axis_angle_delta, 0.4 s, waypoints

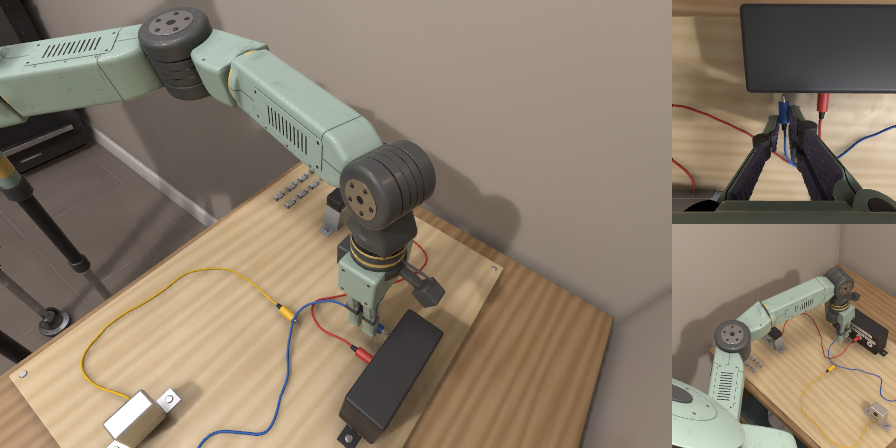R 836 -261 48, 7 -6 -100, -66 -75 0, 12. Base. Camera 733 -494 530, 11 64 -76, 99 -6 9

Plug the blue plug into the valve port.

position: 0.8 -0.7 0.1; gripper: 0.0
base: 0.0 0.0 0.0
